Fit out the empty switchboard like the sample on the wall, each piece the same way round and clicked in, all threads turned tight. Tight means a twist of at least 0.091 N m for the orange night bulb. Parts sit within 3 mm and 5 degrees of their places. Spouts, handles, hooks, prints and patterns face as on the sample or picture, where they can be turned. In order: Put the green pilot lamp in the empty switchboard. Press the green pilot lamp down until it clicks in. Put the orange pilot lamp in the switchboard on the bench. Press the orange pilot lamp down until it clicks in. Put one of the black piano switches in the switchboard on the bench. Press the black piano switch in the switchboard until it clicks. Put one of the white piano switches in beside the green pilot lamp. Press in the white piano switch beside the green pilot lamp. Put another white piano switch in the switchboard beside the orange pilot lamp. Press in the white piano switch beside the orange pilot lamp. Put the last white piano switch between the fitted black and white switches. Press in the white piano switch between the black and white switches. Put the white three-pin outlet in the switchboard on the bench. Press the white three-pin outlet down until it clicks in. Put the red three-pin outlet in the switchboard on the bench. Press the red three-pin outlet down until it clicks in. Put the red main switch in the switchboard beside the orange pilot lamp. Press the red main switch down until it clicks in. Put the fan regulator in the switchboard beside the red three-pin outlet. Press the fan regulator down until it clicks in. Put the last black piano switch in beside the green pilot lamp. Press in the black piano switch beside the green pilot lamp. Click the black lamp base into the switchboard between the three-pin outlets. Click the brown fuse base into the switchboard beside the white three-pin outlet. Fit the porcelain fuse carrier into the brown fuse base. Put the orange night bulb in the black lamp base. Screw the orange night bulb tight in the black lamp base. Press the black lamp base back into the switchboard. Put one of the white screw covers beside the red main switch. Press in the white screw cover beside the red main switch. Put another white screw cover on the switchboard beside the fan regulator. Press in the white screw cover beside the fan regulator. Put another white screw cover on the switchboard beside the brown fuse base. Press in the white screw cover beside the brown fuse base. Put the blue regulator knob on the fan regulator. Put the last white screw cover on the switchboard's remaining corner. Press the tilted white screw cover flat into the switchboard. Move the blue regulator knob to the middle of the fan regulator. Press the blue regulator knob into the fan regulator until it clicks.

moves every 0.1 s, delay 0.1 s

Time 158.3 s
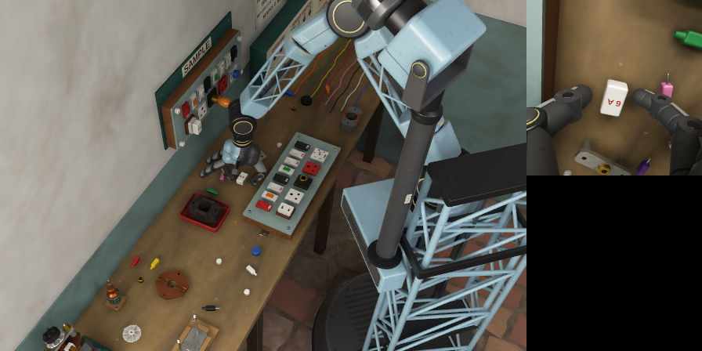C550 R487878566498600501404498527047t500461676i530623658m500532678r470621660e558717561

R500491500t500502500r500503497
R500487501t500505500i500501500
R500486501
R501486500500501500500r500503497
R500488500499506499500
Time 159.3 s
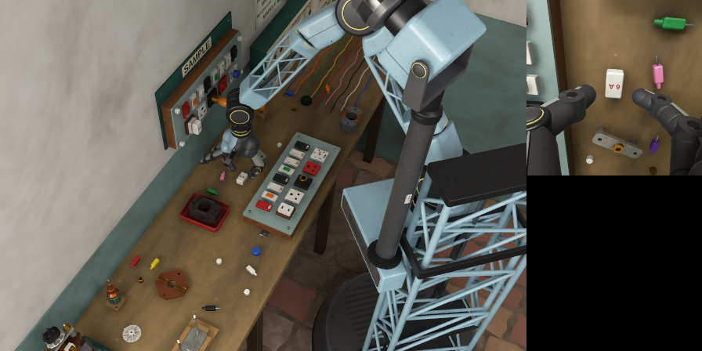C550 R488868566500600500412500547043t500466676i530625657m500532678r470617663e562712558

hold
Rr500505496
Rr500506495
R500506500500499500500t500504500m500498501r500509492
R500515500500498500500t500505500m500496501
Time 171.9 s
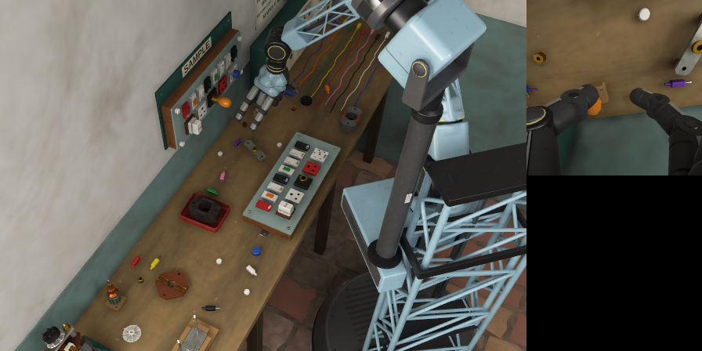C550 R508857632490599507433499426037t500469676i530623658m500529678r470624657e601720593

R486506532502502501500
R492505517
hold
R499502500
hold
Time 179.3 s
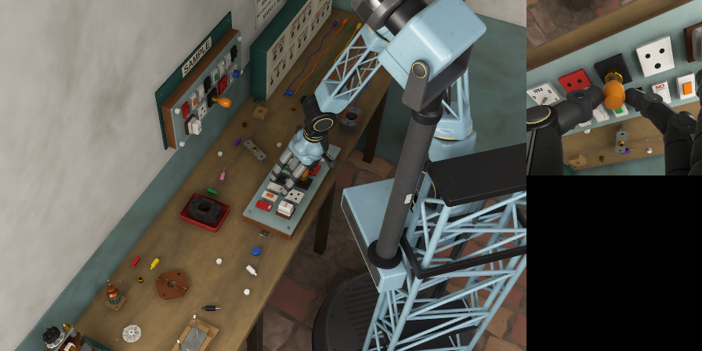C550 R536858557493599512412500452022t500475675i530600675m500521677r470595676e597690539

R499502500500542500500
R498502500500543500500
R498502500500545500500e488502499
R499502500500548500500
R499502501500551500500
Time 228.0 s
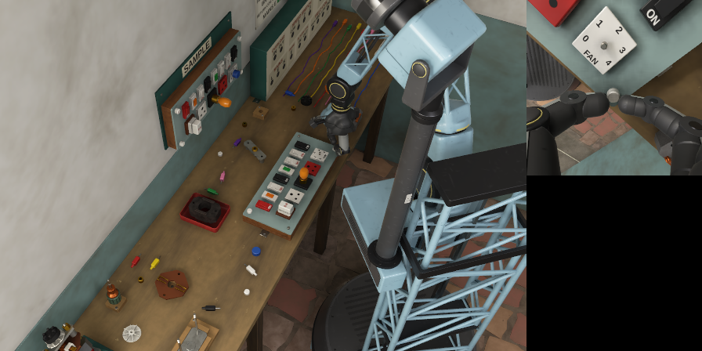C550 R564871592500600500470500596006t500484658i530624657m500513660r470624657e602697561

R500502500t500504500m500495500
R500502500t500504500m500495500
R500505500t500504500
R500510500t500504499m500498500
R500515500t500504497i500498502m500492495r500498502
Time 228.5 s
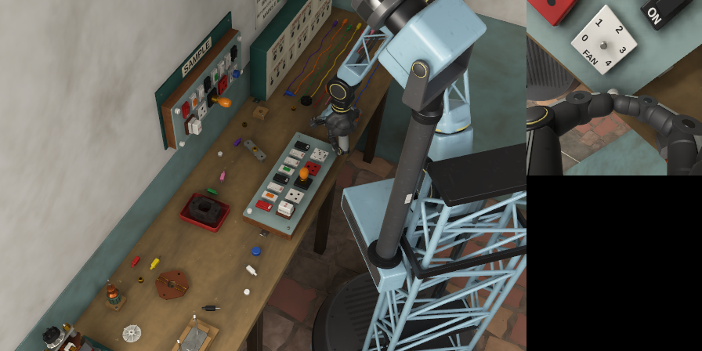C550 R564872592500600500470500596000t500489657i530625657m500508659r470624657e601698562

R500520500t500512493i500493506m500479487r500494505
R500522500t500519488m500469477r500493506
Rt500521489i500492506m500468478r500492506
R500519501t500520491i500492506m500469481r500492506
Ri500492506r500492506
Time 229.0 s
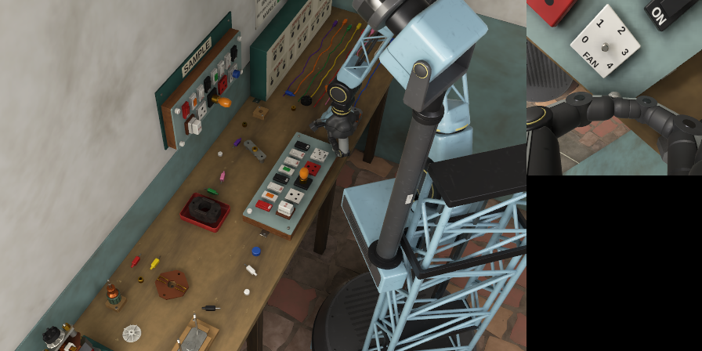C550 R564873592500600501470499596000t500489652i530615665m500506653r470615665e599699563

Ri500492505r500492505
R500512501t500517493i500496503m500472484r500495503
R500498501t500506499i500504497m500487495r500504497
R499486500t500492503i500513490m500508503r500514490
R499478498499499500500t500486505i500513490m500517504r500515488
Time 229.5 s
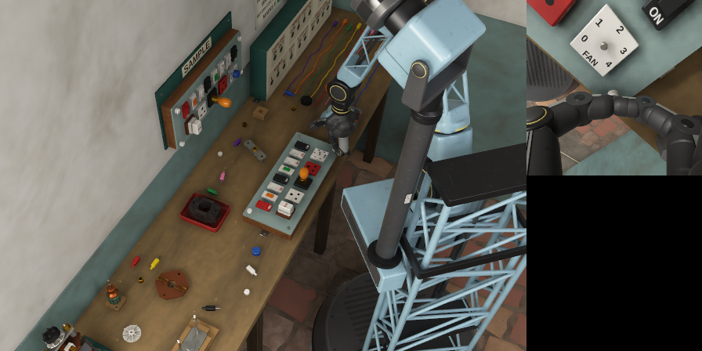C550 R564870592500600500471500596000t500488655i530614666m500507657r470614666e602697560

R495472491500494500500t500487504i500511491r500511491
R489466480500486500500t500491502
R482463466500477500500
R477468455499469500500
R472480448499464499500m500501500
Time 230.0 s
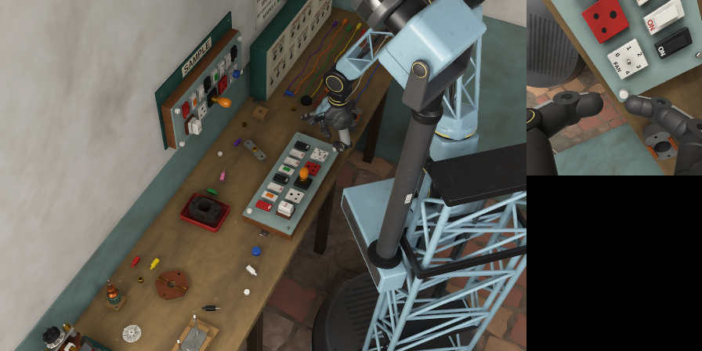C550 R557852579500600501441499581024t500475658i530624657m500522660r470625656e609688540

R470492445499461499500
R470499444499461500500
R470502445499462500500
R470502445499462500500
R470502444498461500500
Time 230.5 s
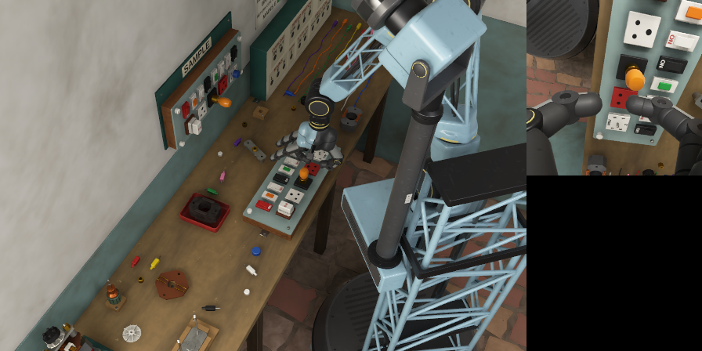C550 R540850549501600501402500521025t500475658i530625657m500523660r470625656e604687533

R470502444498461501500e485505509
R469502444499461501500e481507513
R469502444499462500500e476509513
R469502444499462500500
R470503444498462500500
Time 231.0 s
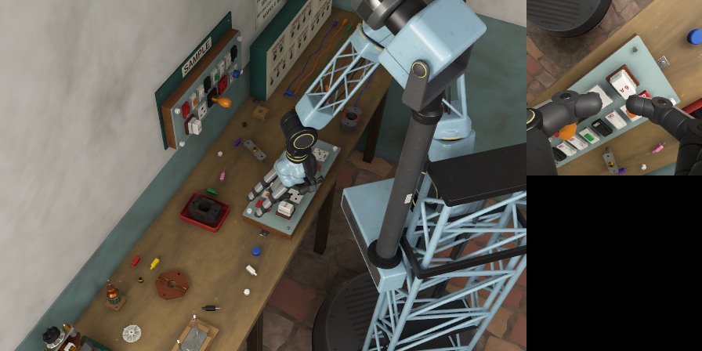C550 R523850519501600501413501450025t500475658i530625657m500523660r470625656e592691538

R470503444498461501500
R471507447499463501500
R473514451499467501500
R475520455499469500500
R477526458499470500500
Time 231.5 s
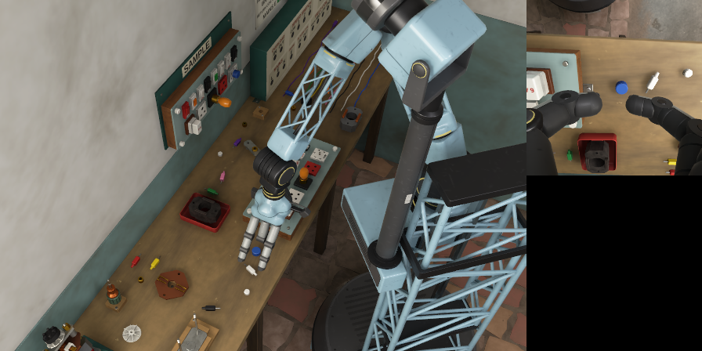C550 R507855492501600500464501407025t500475658i530625657m500523660r470625656e566703544

R478530457499471501500
R477533457500471501500e446536494
R476535456500470501500
R478533459499472501500
R485523471499480501500
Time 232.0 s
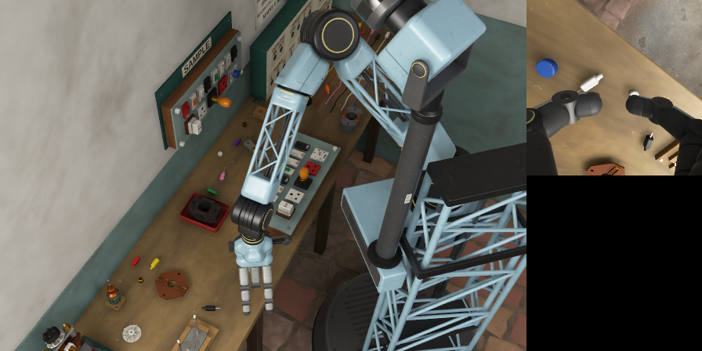C550 R494872469501600500519500402025t500475658i530625657m500523660r470625656e536724540

R491513484499489501500
R496505494500495501500
R500502499500499501500
R501501500
hold
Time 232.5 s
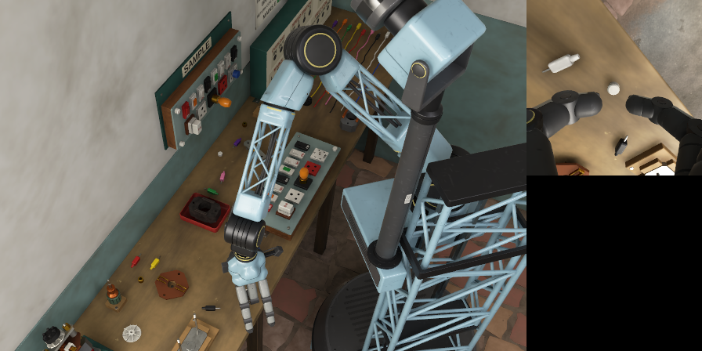C550 R492876465500600500529500404025t500475658i530625657m500523660r470625656e532728538

hold
hold
R501500501
hold
hold
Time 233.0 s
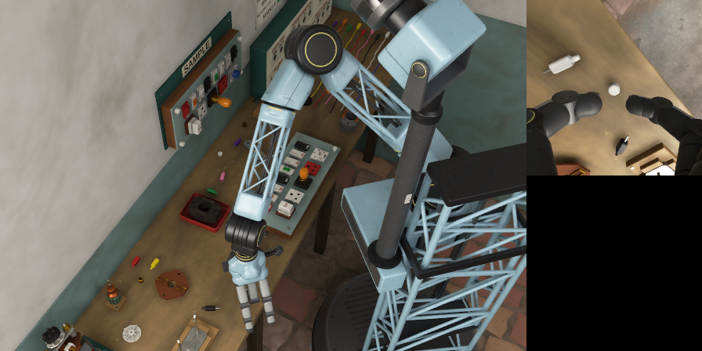C550 R492875465500600500529500404025t500475658i530625657m500523660r470625656e532728538

hold
R500509499
R500517498
R500520499
R500516500
hold
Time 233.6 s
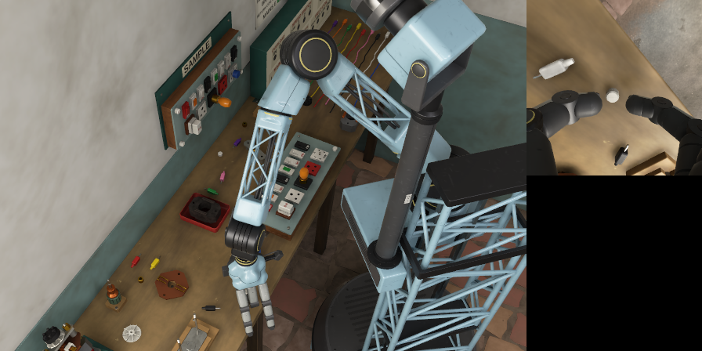C550 R492882464500600500529500404025t500475658i530625657m500523660r470625656e528732536

R500503500
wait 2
Rt500502500m500498500
Rt500506500m500495500
hold
Rm500495500
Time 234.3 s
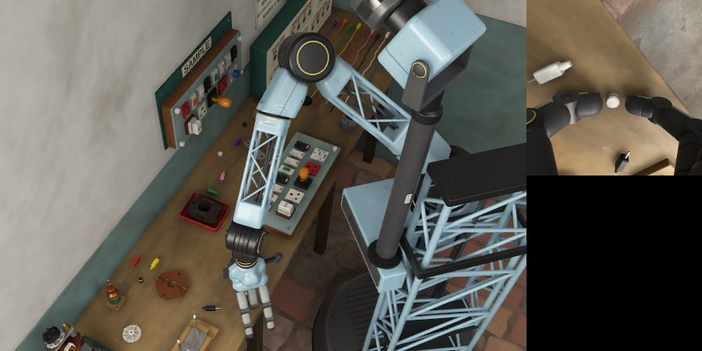C550 R492883464500600500529500404019t500478658i530625657m500520660r470625656e528732536

Rt500503500m500495500
Rt500503500m500495500
Rt500503500m500495500
Rt500500499i500499501m500498499r500499501
Rt500502498i500494505m500495497r500494505
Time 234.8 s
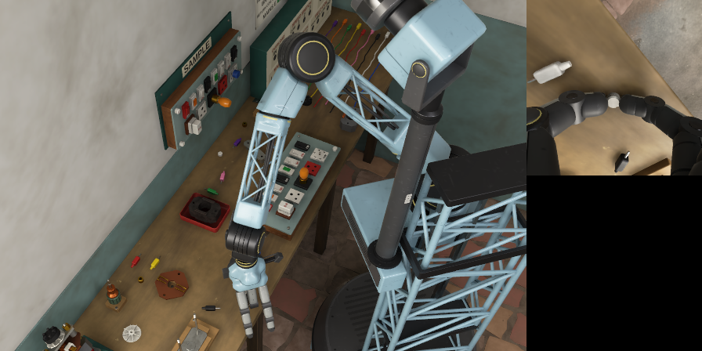C550 R492883464500600500529500404011t500481658i530625657m500515661r470625657e528732536

Rt500504496i500493506m500491494r500493506
Ri500492506m500492495r500493506
R500498500t500504498i500492506m500493497r500492506
R501495501i500492506m500495499r500492506
R504489505500504500500i500492505r500492506
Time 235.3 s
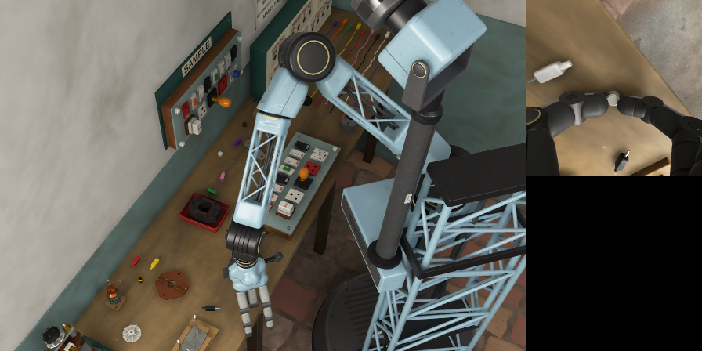C550 R492882464500600500529500404008t500482657i530614665m500513659r470615665e529731537

R508482512500511500500t500504499i500492505m500494498r500492505
R514473523500521500500i500492505m500495498e532469513
R519469533500529500500t500503499i500497502m500496498r500498501
R523477539500534500500i500501499
R525490541500538500500i500504498r500502498
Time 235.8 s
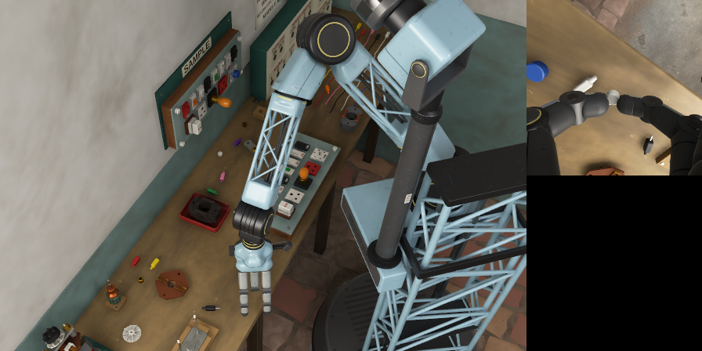C550 R499869476499600500493500400008t500482658i530605671m500513660r470606670e547715541

R526498543500539499500
R526501544500539499500i500503498r500503498
R526501543500539499500
R525501542500538500500
R524503540500535500500
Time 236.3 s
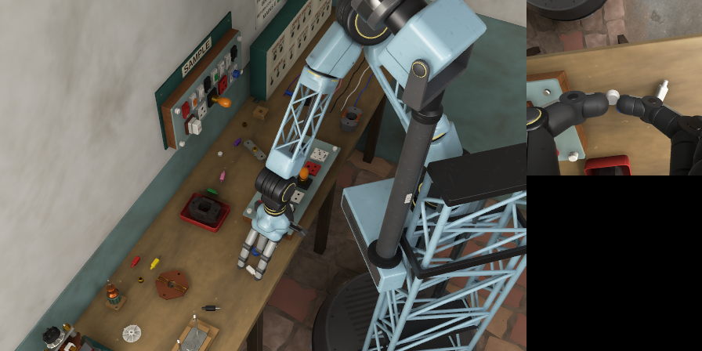C550 R513867499500600500427500431008t500482658i530609669m500513660r470610668e565702539

R522505535500532499500
R516507526500524499500
R509507516501514500500
R504505507501506500500
hold
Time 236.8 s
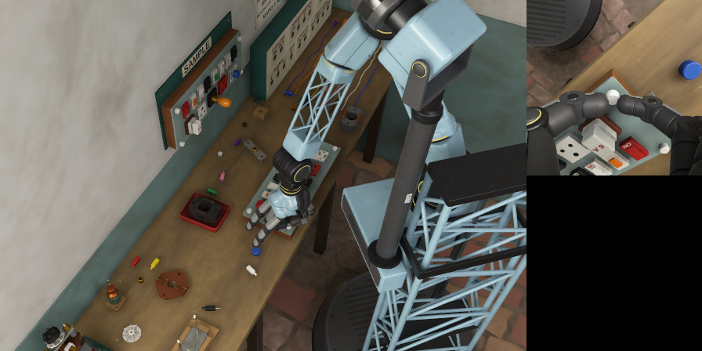C550 R522870513499600500404499470008t500482658i530609668m500513660r470610668e570699538

hold
R500501500
hold
R500503502
R499505503
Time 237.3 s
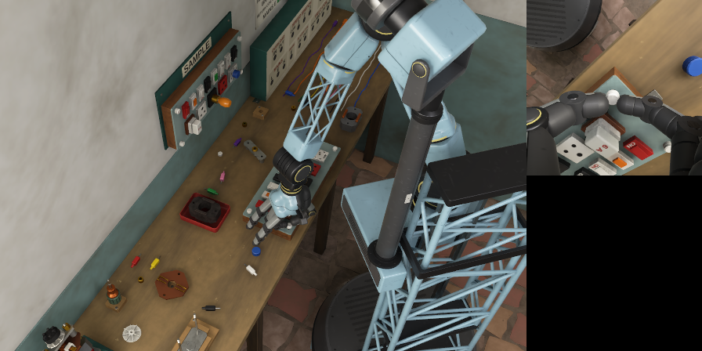C550 R522870514500600500404500471008t500482658i530609668m500513660r470610668e570699538

R499506502
R500506500
R500506500
R500506500
hold
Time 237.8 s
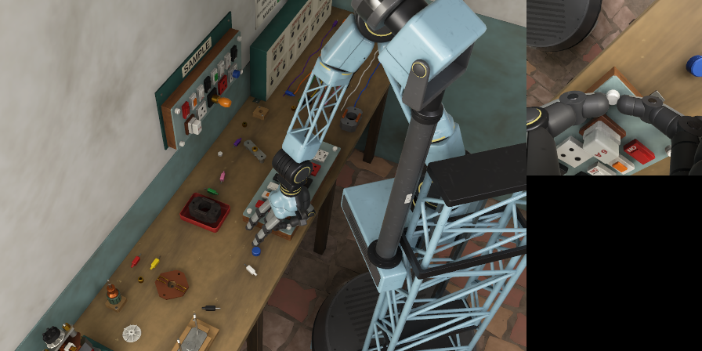C550 R522873514500600500404500471008t500482657i530609668m500513659r470610668e567700538

hold
hold
Rt500501499m500498499
Rt500500501m500499500
Rt500499500m500501500
hold
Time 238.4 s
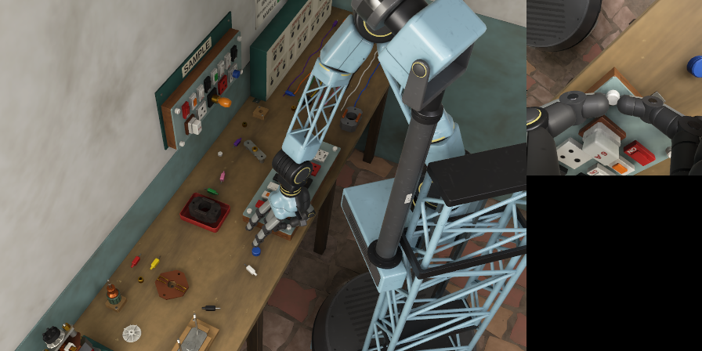C550 R522873514500600500404500470008t500482657i530609668m500513659r470610668e567700538

Rt500498500m500502500
Rt500498500
R501499500t500498500m500502500
R501495499m500501500
R501494499500500499500t500501500i500507495m500502500r500507495
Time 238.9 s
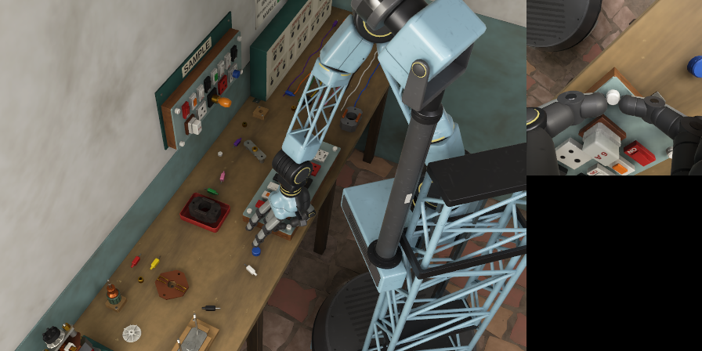C550 R522872514500600500404500470013t500480657i530609668m500516659r470610668e568700538

R501497499i500511492r500511492
Rt500501501i500511492r500511492
Ri500508494m500501501r500508494
Ri500505496r500504496
Rt500503500i500504497m500497500r500502498
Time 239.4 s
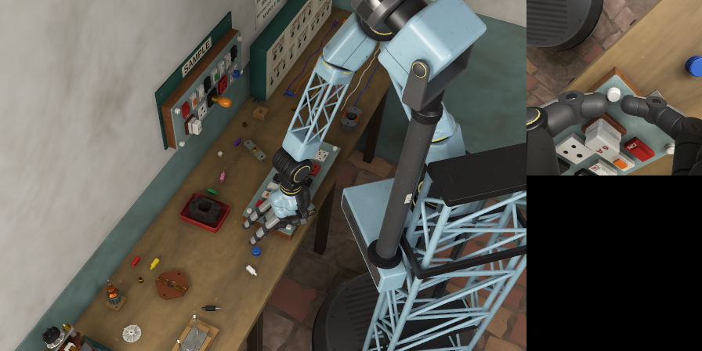C550 R522871514501600500404501470014t500480658i530622659m500517660r470623658e569699538

R500502500t500505500m500495500r500501499
R499502500500500501500t500505500m500495500
R499502500t500504500m500495500
R501502500t500504500m500495500
R501503500t500504500m500495500
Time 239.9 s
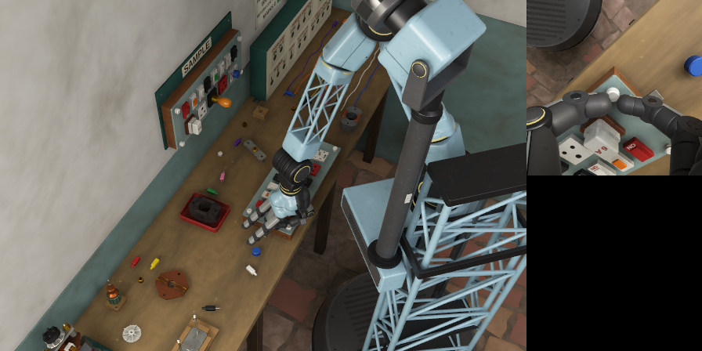C550 R522871514500600500404500470003t500486658i530625657m500512660r470623659e568699538

R500506500t500504500m500496500
R500510500t500504500
R500516500t500506496i500498502m500487493r500500499e487508502
R500521500t500514491i500494505m500475483r500497503
R500523500t500520486i500491508m500466474r500493505
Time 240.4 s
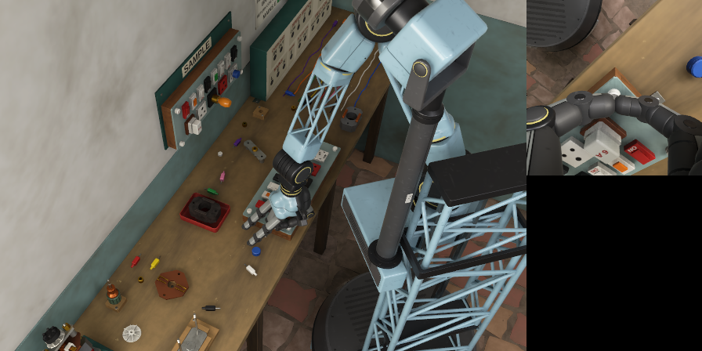C550 R522873514499600500405500470000t500489654i530624658m500508656r470621660e566701538

R499521500t500519490i500492507m500469480r500493506
Rt500519492i500492506m500470482r500492506
Ri500492506r500492505
R499502500500500500500i500494504r500493505
Rr500493504
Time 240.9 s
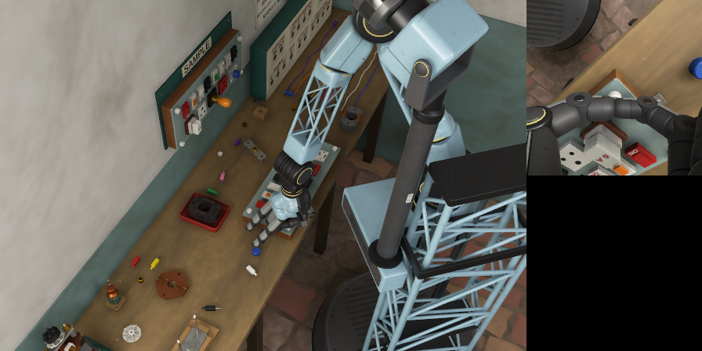C550 R523873514499600500405499470000t500490652i530609669m500506654r470609669e567700538

Rm500470479r500493504
Rt500519489i500502499m500469478r500496502
Rr500496502
R500504499r500496502
Rt500518488m500470477r500496502
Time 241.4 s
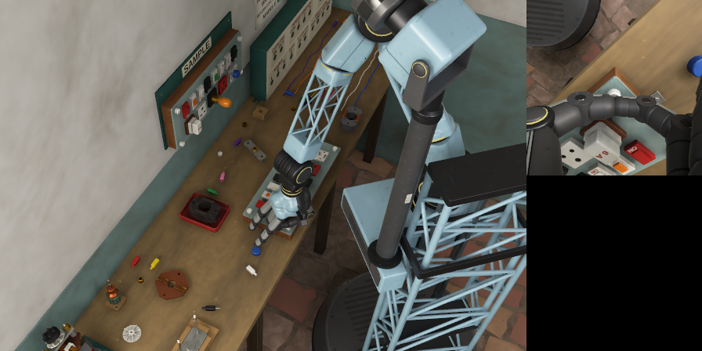C550 R522873514499600500405499470000t500490654i530606672m500506656r470601674e567700538

R500503500m500471477r500497501
R500502500t500517488r500497501
R500501500r500497501
R500499500500500499500t500514491i500503498m500476482r500502499
R500495499t500499499i500510493m500495495r500514492
R498492498500501499500t500484503m500516503r500523485
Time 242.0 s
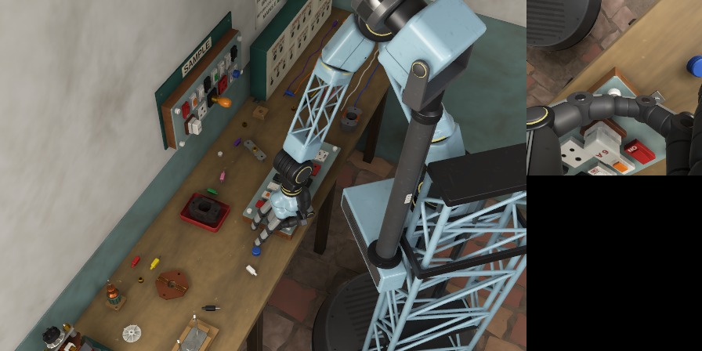C550 R522872514500600500405500470000t500490655i530608670m500506657r470598675e569700539

R497492497t500480504i500514489m500523503r500523485
R488495492500504500500m500521504r500516488
R474499483500508500500i500508493m500511502
R463506476500511500500e471514497
R457515472500513500500t500499500e460521495
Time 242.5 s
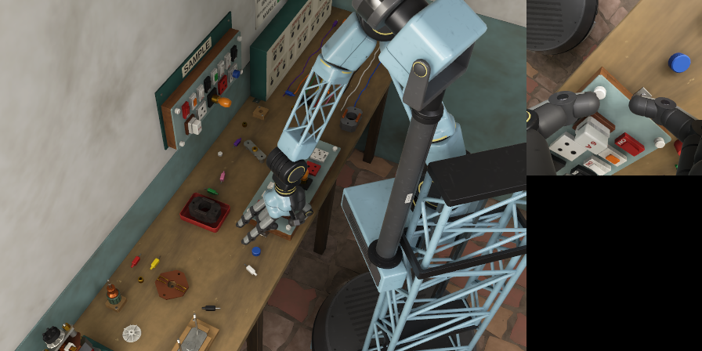C550 R514869509500600500402500479034t500470658i530623659m500528660r470624657e563702537

R460519473500512500500
R470517479500509500500
R482512488500506501500
R492506495
hold
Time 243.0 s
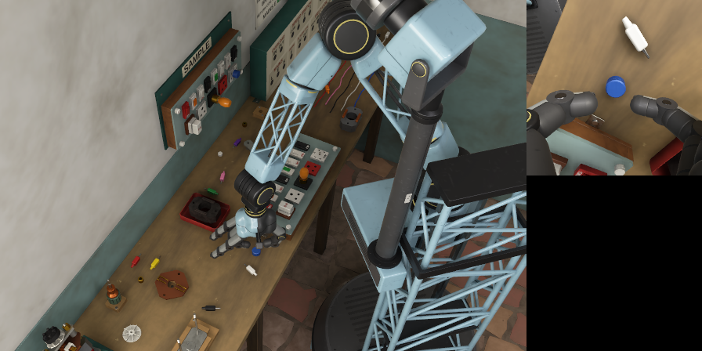C550 R498876499501600500400501496035t500470658i530623658m500528660r470625657e548710533

hold
R501501501
hold
hold
R501508501
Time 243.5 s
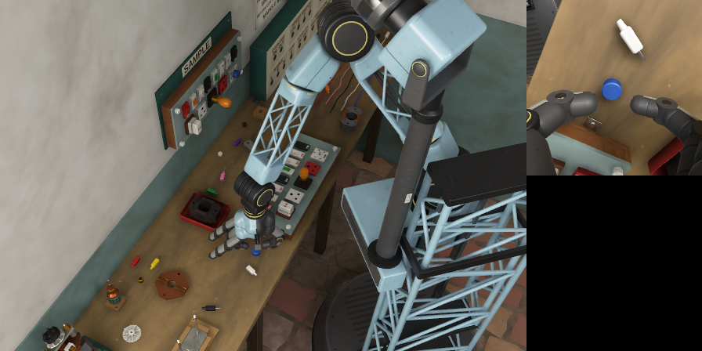C550 R497876498501600500400501496035t500470658i530623658m500528660r470625657e549710533

R501516501
R501519501
R500516500499500501500
R501510500
hold
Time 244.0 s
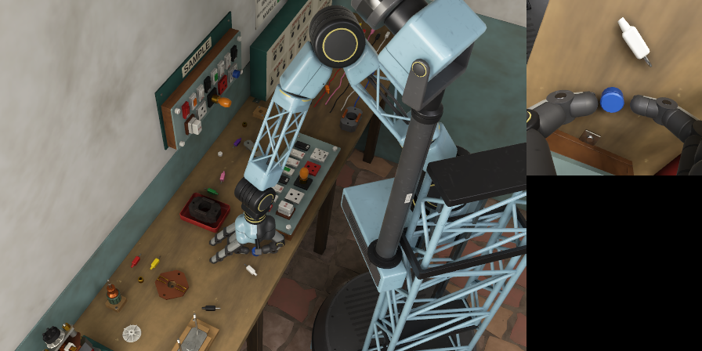C550 R498883499500600499400500496035t500470658i530623658m500528660r470625657e544714532

hold
R500503500t500501500m500499500
Rt500505500m500496500
Rt500508500m500492500
Rt500511500m500490500
Rt500499500m500499500
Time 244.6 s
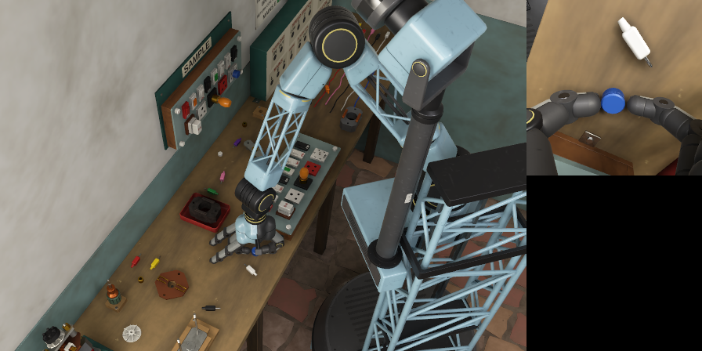C550 R498883499500600499400500496023t500476657i530623658m500522660r470625657e544714532

Rt500501499i500499501m500495498r500495504
Rt500503497i500495504m500490495r500493506
Rt500505498i500491507m500489495r500492506
Rt500508497i500491507m500489495r500492506
R501500500m500489496r500492506
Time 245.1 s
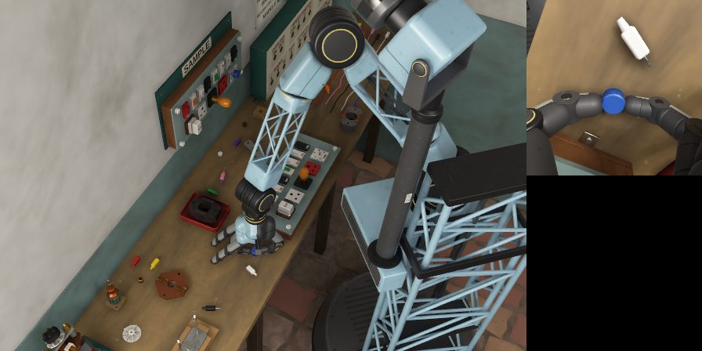C550 R497883499499600499400499496020t500476656i530619662m500520658r470619662e544714531

R502497501i500492506r500492506
R505490506501503499500i500492506m500488495r500492505
R508481513500508499500t500507498i500492505m500489495r500492505
R515470525500515499500t500504499i500492505m500493497r500492505
R522462538500522499500i500493504r500492505
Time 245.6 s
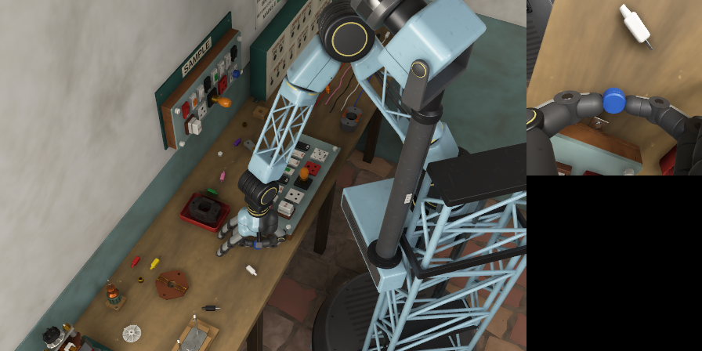C550 R500877503499600500400499505020t500477657i530608670m500520659r470608669e549710533

R526459544500526499500t500506498i500493504m500491496r500492504
R527461546500527499500t500507497m500489495r500492504
R527463547500528499500t500508497i500495502m500487494r500493504
R529465548500529499500
R530469550500530500500t500508497i500497501r500497502
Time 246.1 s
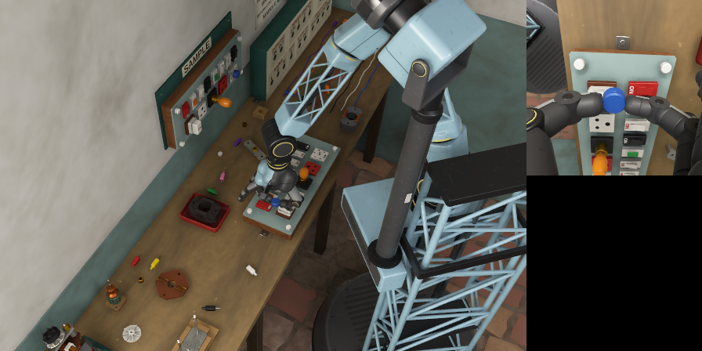C550 R516853529499600500418500557020t500477657i530598675m500520659r470596676e585691533

R531481553500531500500i500496502
R531493555500533499500
R531503556500533499500
R532511556500533499500
R532522556501533499500
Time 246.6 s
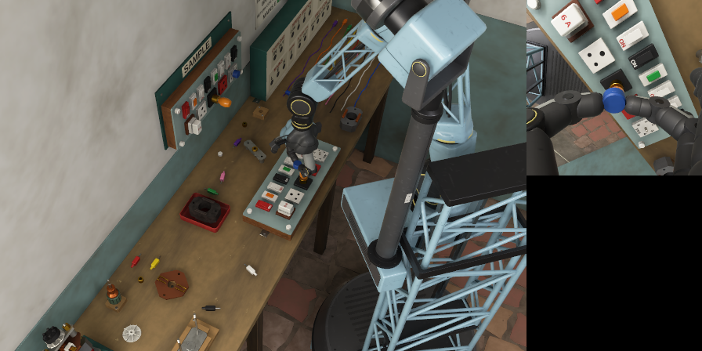C550 R534849558499600499466501594020t500477657i530595677m500520659r470595676e598688533

R531531555501533499500
R529536552501531499500
R526535546501527500500
R519527533501519500500
R512517520502511500500
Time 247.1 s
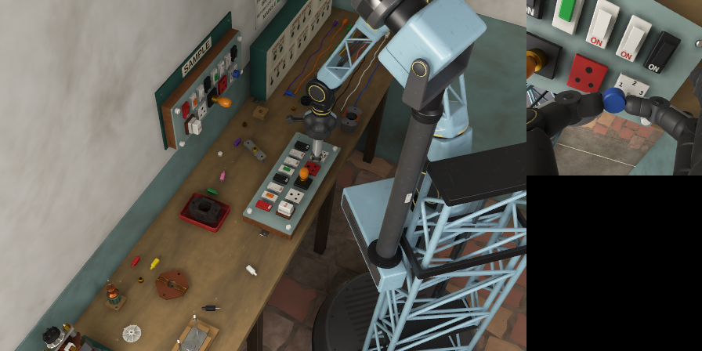C550 R549865583499600499518502598020t500477657i530595677m500520659r470595676e593695551

R505508508502505499500
hold
R500502500t500505498m500490496r500499500
Rt500503499i500499500m500494498
hold
